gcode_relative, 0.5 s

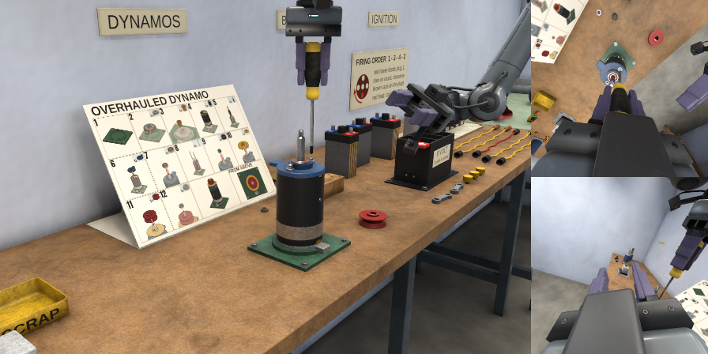R 389 57 276, 11 98 15, 85 -18 50, 44. L 547 105 323, 0 1 -100, -92 -39 0, 30. Base. Camera 143 942 427, 49 -82 -30, -86 -52 -1

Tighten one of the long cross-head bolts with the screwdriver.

T2 G91 G1 X0.2 Y0.2 Z1.2 A0.1 B-0.2 C62.3 S0.0
